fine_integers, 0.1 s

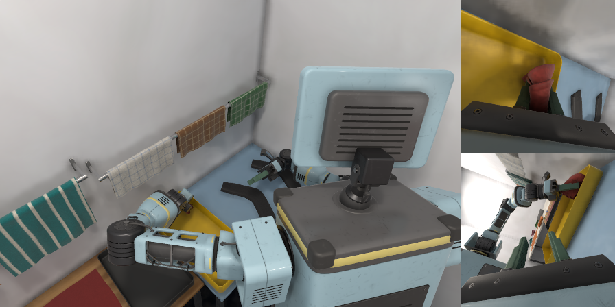R 483 112 171, -46 89 0, 48 25 -84, 41. L 504 407 59, 53 -17 -83, 50 -73 47, 23. Base. Camera -265 391 1099, 70 -17 -70, -21 -98 2
48340,11159,17069,-13604,-7854,-721,4107,50367,40681,5909,25465,9204,6516,2338,0,0,0

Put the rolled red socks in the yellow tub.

48338,11155,17077,-13608,-7853,-714,4107,50351,40884,5211,25454,9232,6519,2264,1,0,3
